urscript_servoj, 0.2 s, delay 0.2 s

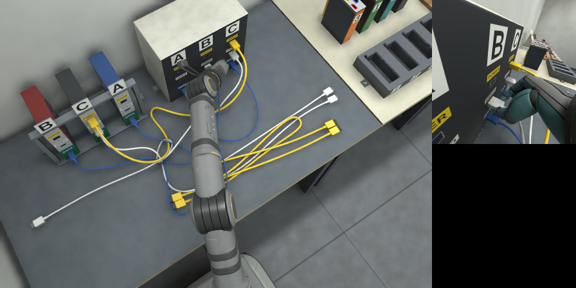R joints 14 46 -16 58 -19 36 88, 653 -307 101, 54 1 -84, 4 -100 2, 6, tips 13 27 104, 13 53 105, 6 38 52. Torso joints 443. Base. Camera 91 40 1127, 32 -21 -92, -55 -84 0
servoj([0.2503, 0.7986, -0.2867, 1.0109, -0.3317, 0.6240, 1.5436])
rq_move(237)
set_thumb([0.013, 0.027, 0.104])
set_index([0.013, 0.053, 0.105])
set_middle([0.006, 0.038, 0.052])
set_torso([0.443])
set_base([0.000, 0.000, 0.0000])

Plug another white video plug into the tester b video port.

servoj([0.2527, 0.7773, -0.2858, 1.0462, -0.3312, 0.6021, 1.5367])
rq_move(255)
set_thumb([0.019, 0.060, 0.087])
set_index([0.019, 0.021, 0.087])
set_middle([0.006, 0.038, 0.053])
